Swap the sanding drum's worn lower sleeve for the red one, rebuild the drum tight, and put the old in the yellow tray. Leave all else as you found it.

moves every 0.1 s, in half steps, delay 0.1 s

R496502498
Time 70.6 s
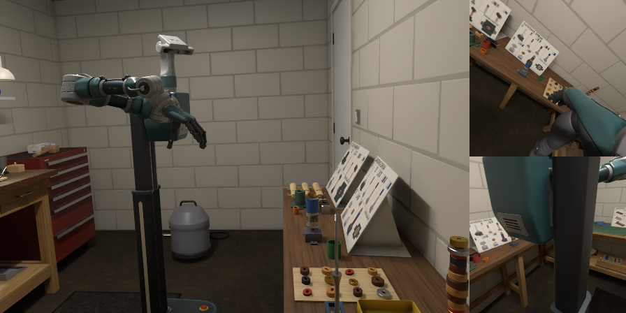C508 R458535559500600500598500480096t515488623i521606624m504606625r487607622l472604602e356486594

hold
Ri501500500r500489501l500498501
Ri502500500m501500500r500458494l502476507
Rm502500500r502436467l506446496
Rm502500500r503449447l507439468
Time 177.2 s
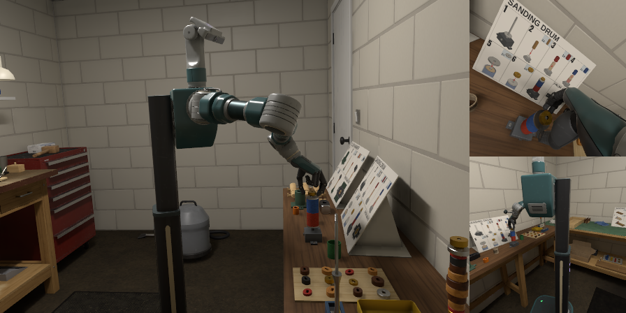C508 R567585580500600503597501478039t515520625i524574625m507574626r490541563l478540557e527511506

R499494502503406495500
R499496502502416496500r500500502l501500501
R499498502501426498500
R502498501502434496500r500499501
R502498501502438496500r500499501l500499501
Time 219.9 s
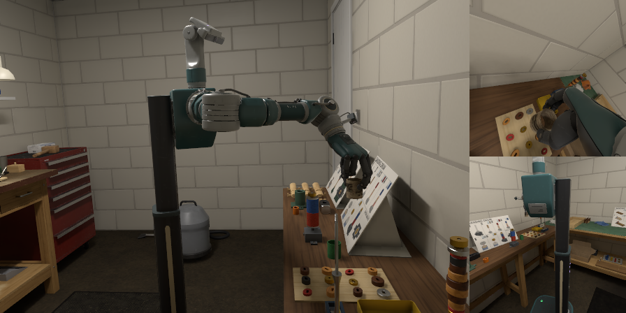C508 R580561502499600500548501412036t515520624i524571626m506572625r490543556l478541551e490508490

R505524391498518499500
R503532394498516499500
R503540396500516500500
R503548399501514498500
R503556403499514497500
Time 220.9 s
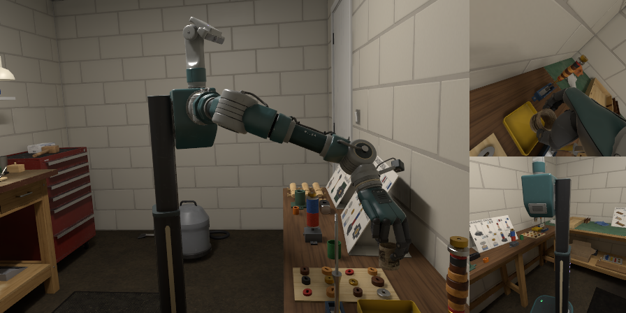C508 R582590448499600501522501402036t516520624i524571626m506572625r490543556l478541551e499508492

R500596482500508500500t500512498
R498574495
R497548501
R496522504
hold
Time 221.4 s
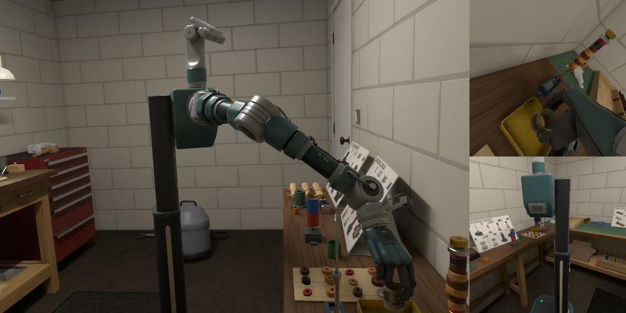C508 R583609444499600501518501402036t515520624i524571626m506572625r490543556l478541551e514514498

hold
hold
R496498503
R496506504
R492518507498502499500
R492528507
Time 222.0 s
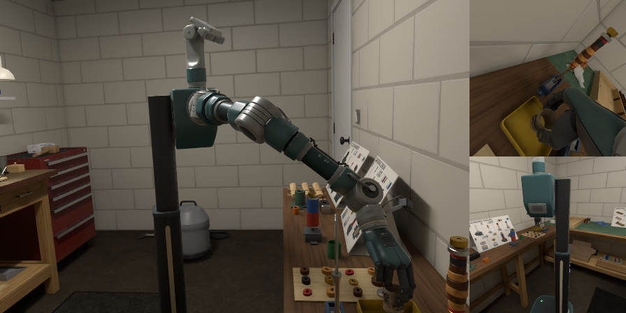C508 R583610444500600500518500402036t515520624i524571626m506572625r490543556l478541551e514514498

R492536507
R495532506501500498500t500506499i500496499m500497499
R494522504t501500500i500499500m500499500
R496512503t500499500i500501500m500501500
Rt500499500i500502500m500502500
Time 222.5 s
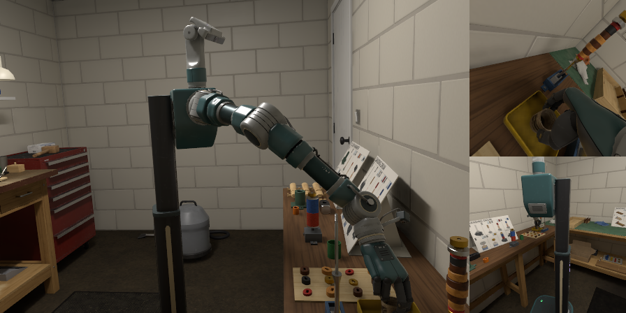C508 R582618445501600500517500401037t515519624i524571626m506572625r490543556l478541551e518519501

Rt500499500i500503500m500503500
Rt500498500i500503500m500503500
Rt500492500i500509500m500508500r500498503l500500502
Rt500493500i500509500m500508500r500497504l500499503
Rt500495500r500498506l501498506
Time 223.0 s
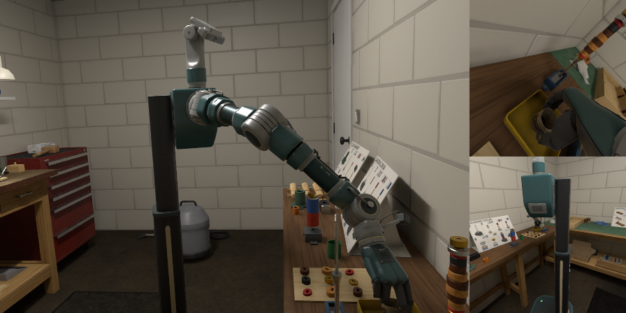C508 R582619445501600500517500401046t515516624i524576626m506577625r490543557l478541551e518519501

hold
R494496504l500500503
R493494505r500500502l500500502
Rr500500502l500500502
Rr500500502l501499502
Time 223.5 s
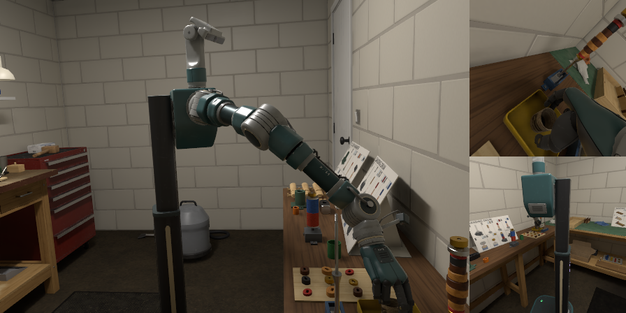C508 R582619445501600500517500401057t515511624i524583626m506583625r490540563l478540557e518519501

Rr500500502
hold
R496494503r500500501
R496480504
R496460504
R496438503
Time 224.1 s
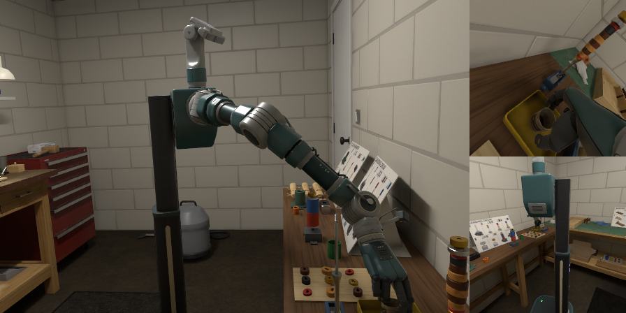C508 R582617445501600500517500401057t515510624i524583626m506583625r490540566l479539559e517518500

R496426503
R498420504
R498420504
R498420504
R498424504
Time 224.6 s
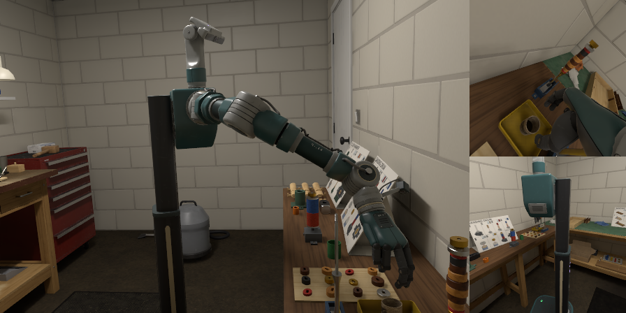C508 R581600445501600500517500401057t515510624i524583626m506583625r490540566l479539559e507510495

R496440503
R497458501
R499478502
hold
hold
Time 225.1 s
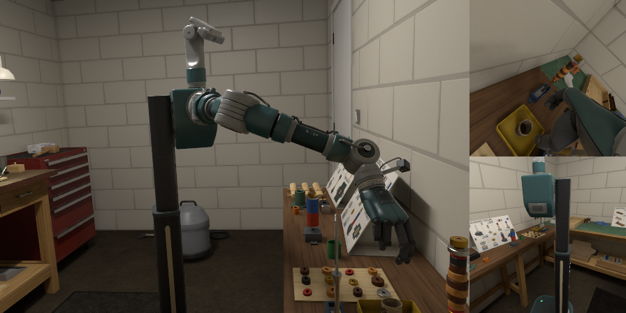C508 R581586445500600500517500401057t515510624i524583626m506583625r490540566l479539559e500508492

R496498503498500499500
hold
hold
hold
hold
hold
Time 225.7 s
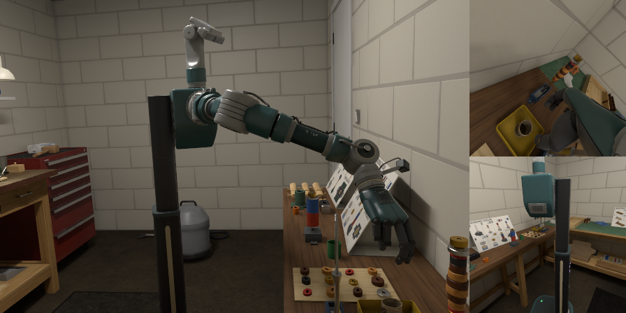C508 R581586445501600500517500401057t515510624i524583626m506583625r490540566l479539559e500508492

hold
hold
hold
hold
hold
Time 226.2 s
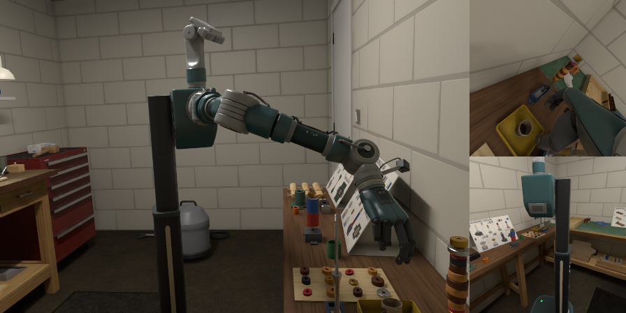C508 R581587445501600500517500401057t515510624i524583626m506583625r490540566l479539559e500508492

done
